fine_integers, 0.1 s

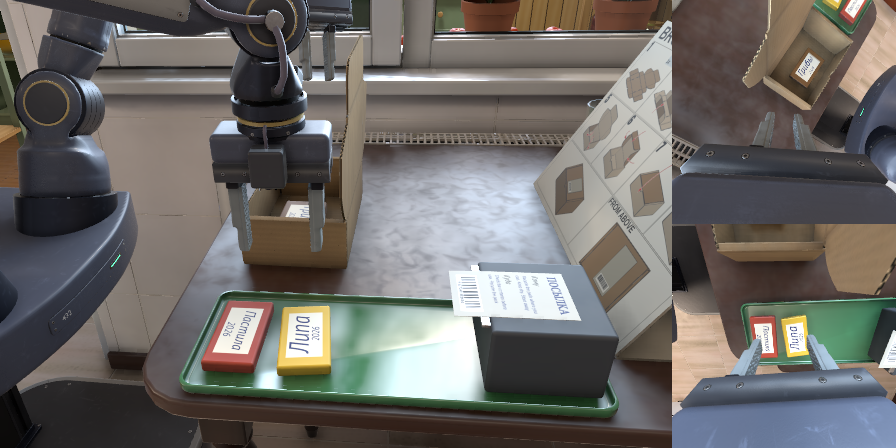R 500 -137 116, -1 0 -100, 100 7 -1, 64. L 481 264 189, 9 -42 -90, -87 -47 13, 27. Base. Camera 630 -631 410, -12 87 -48, 99 13 -3
50003,-13694,11561,-21332,-22965,19,6408,48067,26433,18871,24068,-13938,4151,2670,0,0,0

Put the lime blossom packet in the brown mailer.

52796,-16386,9580,-20720,-23511,41,6408,48070,26438,18860,24080,-13932,4137,2670,-11,-6,0
